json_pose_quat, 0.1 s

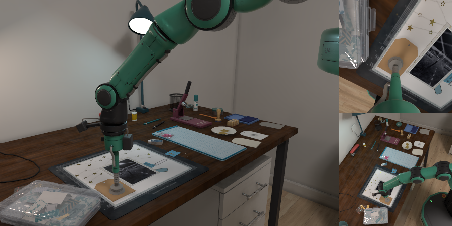R 575 -213 4, 0 -1 -100, -9 -100 1, 0. Camera 433 469 417, -1 -96 -26, -100 0 0
{"arm": {"position": [0.575, -0.213, 0.004], "rotation": [0.003, 0.999, -0.045, 0.001], "gripper": 0.000}}

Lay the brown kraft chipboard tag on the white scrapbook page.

{"arm": {"position": [0.573, -0.213, 0.005], "gripper": 0.040}}
